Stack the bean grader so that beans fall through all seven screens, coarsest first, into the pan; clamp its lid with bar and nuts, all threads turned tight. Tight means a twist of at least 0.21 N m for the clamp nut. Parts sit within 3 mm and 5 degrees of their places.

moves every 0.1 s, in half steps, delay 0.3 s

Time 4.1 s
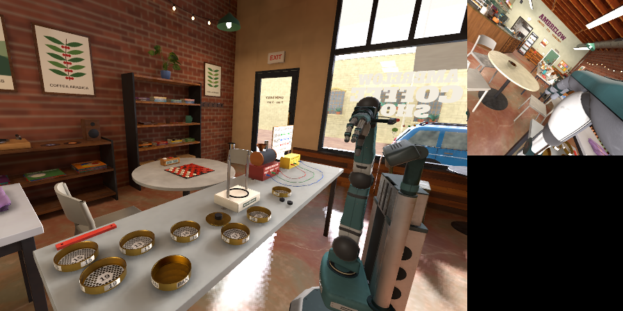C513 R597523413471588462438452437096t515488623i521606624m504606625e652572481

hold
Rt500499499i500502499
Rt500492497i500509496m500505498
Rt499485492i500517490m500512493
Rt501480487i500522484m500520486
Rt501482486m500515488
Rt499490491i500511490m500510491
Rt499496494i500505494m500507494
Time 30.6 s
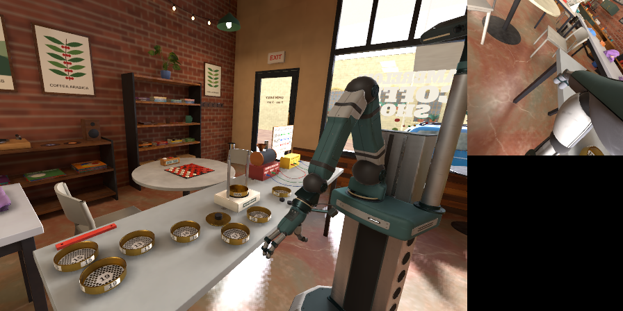C513 R551609392500600500416500446096t515464606i521630607m504630608e610479435

B500500546
B500500538
B500500530
B500500521
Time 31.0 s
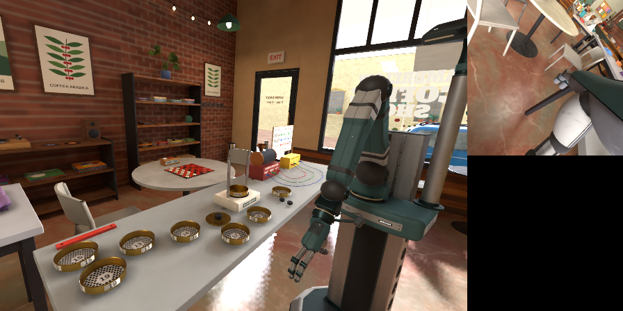C513 R563609377500600500426500433096t515464606i521630607m504630608e614479428

R499500502 B500500511
B503500503
B510500500
R498500499 B522500499
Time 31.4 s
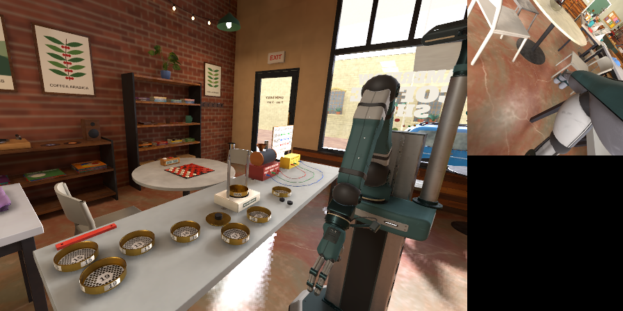C513 R569609371500600500430500428096t515464606i521630607m504630608e617479426

B534500500
B544500500
B553500500
B560500500
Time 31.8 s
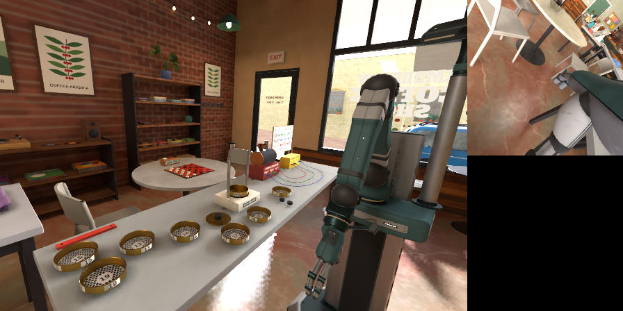C513 R565608368500600500430500428096t515464606i521630607m504630608e614479423

B566500500
B569500501
B570500501
B569500501
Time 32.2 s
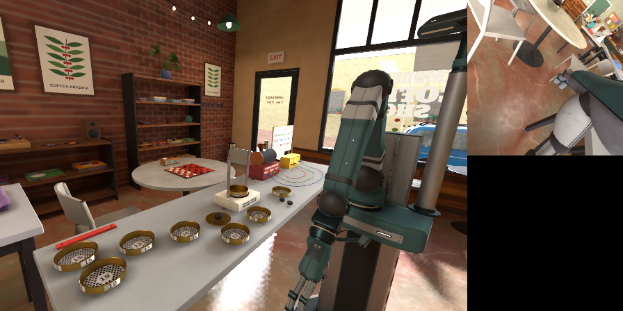C513 R548608352500600500430500428096t515464606i521630607m504630608e598479409

B566500500
B560500500
B553500500
B544500501
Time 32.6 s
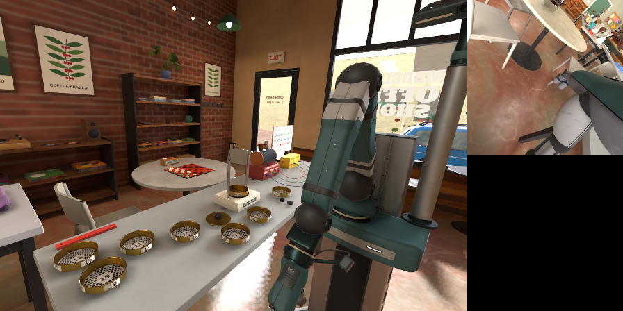C513 R527609333500600500430500428096t515464606i521630607m504630608e578479389

B533500501
B521500500
B510500499
B502500494
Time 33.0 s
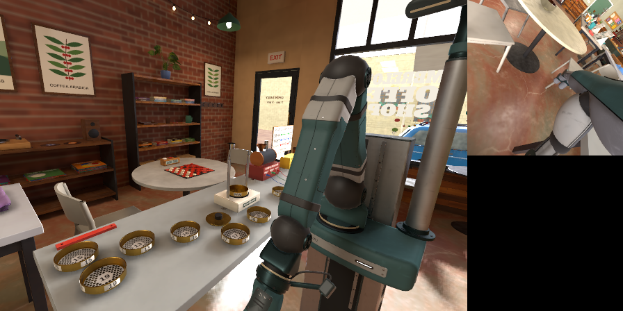C513 R511609317500600500431500428096t515464606i521630607m504630608e559479372

B499500483
B499500468
R497500501 B500500455
R497500501500502500500 B500500443
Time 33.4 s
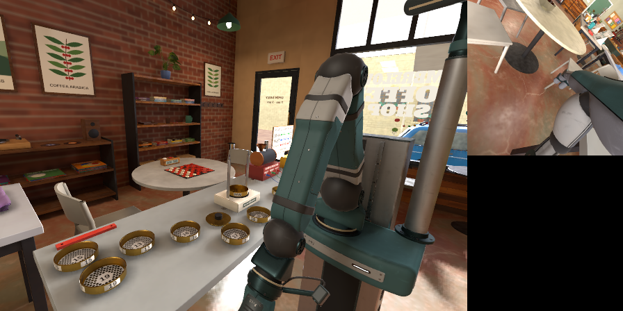C513 R508609317500600500430500429096t515464606i521630607m504630608e557479370

R499500502 B500500434
B500500427
B500500423
B500500420
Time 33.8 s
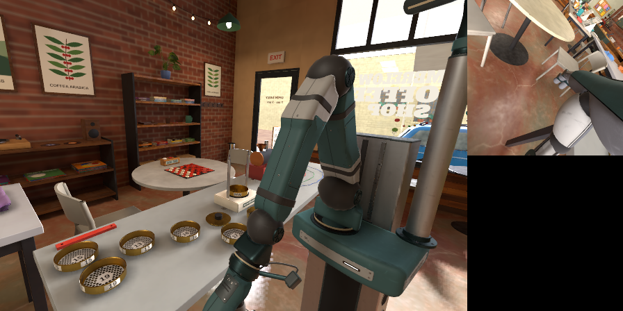C513 R497608329500600500420500440096t515464606i521630607m504630608e553479375

B500500421
R499500502 B500500425
B500500431
R500500500500500500500 B500500439
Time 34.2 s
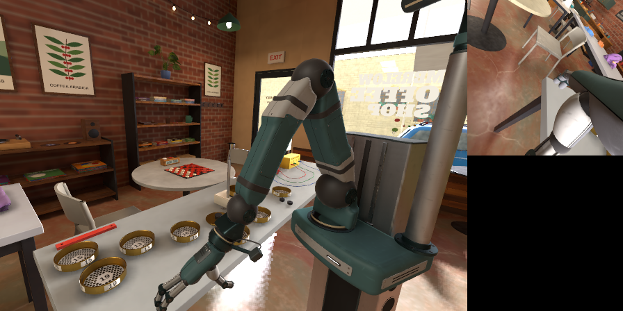C513 R480609356500600500408500461096t515464606i521630607m504630608e545479388

B500500449
B500500461
B500500474
R501498498
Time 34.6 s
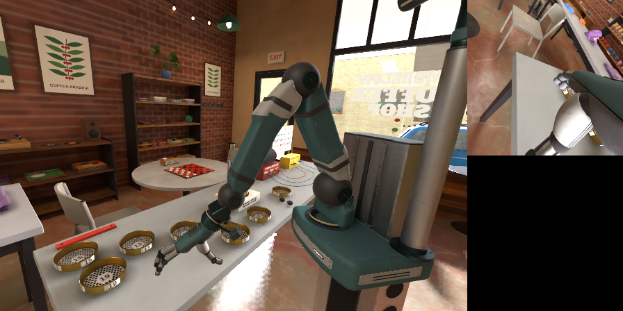C513 R473609378500600500402500479096t515464606i521630607m504630608e543479397

hold
R501500498
hold
hold
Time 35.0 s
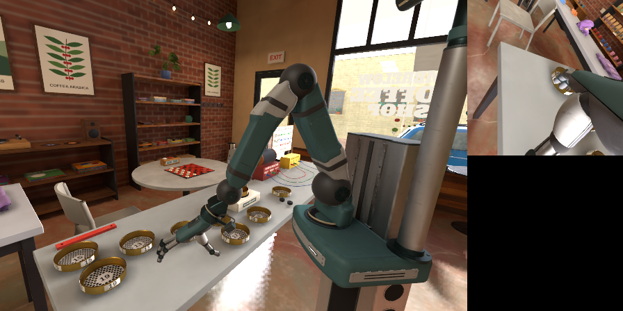C513 R472608383500600500401500483096t515464606i521630607m504630608e542479399

hold
R477500519500506500500
R451500540500512500500
R427500557499516502500
R419500566501516503500
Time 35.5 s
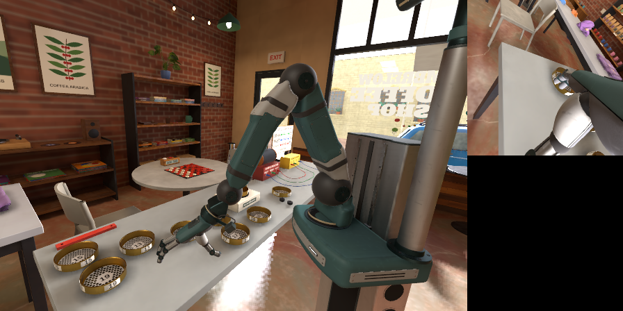C513 R472609383500600500401500483096t515464606i521630607m504630608e542479399

R417500570501516503500
R413500572501516503500
R413500572499516502500
R415500573501514503500
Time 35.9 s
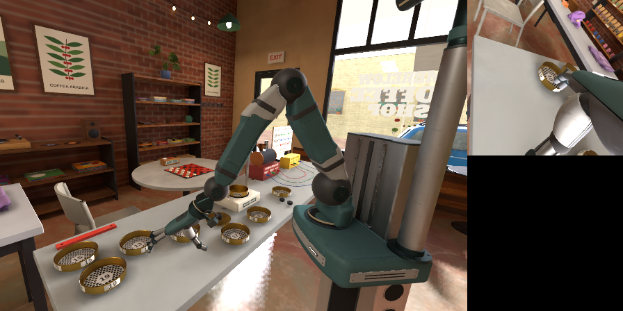C513 R459609393499600500400499493096t515464606i521630607m504630608e536482402

R415498573501514503500
R415498573501512503500
R416500571501512503500
R416502571501510503500
